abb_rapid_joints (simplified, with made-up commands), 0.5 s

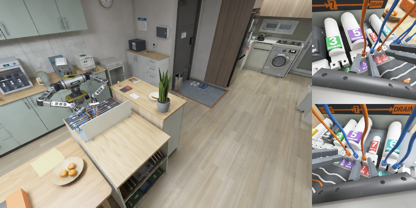R joints 92 45 -109 100 -138 33 58, 592 -137 86, 71 34 -62, 46 -89 4, 21. L joints 81 19 -95 87 -140 46 56, 594 -39 86, 67 -39 -63, -53 -85 -4, 21. Torso joints 354. Base. Camera 1972 -505 1151, -53 60 -60, 75 66 0
T_ROB_R: MoveAbsJ [91.5,45.3,-109.5,100.4,-138.2,32.7,57.8], v10, fine, tool0;
T_ROB_R: g_MoveTo 20.5;
T_ROB_L: MoveAbsJ [81.1,19.3,-95.0,87.1,-140.3,46.0,55.8], v10, fine, tool0;
T_ROB_L: g_MoveTo 20.6;
Set_torso [353.6];
Set_base [0.0,0.0,0.0];

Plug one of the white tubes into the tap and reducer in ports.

T_ROB_R: MoveAbsJ [108.5,45.6,-121.9,105.7,-108.1,40.7,29.1], v150, fine, tool0;
T_ROB_R: g_MoveTo 24.6;
T_ROB_L: MoveAbsJ [91.3,24.3,-99.1,94.5,-115.8,55.9,33.1], v150, fine, tool0;
T_ROB_L: g_MoveTo 24.6;
Set_torso [352.6];
Set_base [-0.1,0.0,0.0];
